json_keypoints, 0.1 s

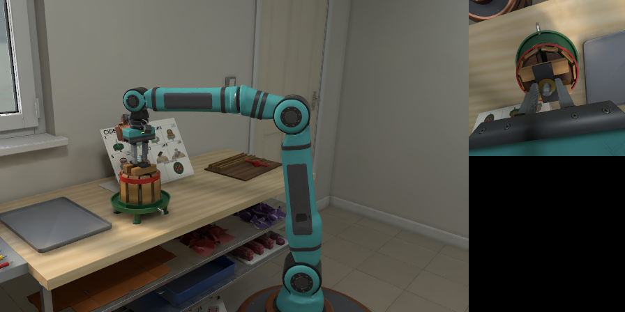R 571 374 216, 0 0 -100, -8 100 0, 33. Base. Camera -733 1117 671, 70 -66 -28, -68 -74 4
{"arm": {"points": [571.5, 374.3, 336.0, 573.1, 347.3, 216.1, 568.8, 400.2, 215.9]}, "base": [0.0, 0.0, 0.000]}

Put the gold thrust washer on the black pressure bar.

{"arm": {"points": [571.7, 374.5, 334.6, 573.7, 339.7, 214.8, 568.2, 407.5, 214.4]}}
